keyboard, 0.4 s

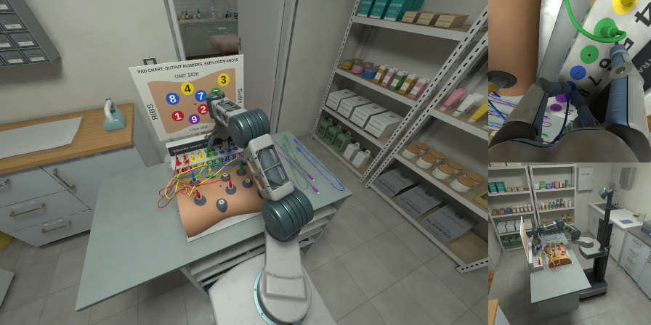R -85 595 702, 10 99 8, -8 -7 99, 4, tips 0 -10 156, 98 0 156, 0 13 158, -98 0 155. Base. Camera 1569, 0 71 70, 100 0 0

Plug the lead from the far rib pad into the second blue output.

> z17 thumb 0 -32 15 index 20 0 -14 middle 0 43 26 ring -22 0 -15
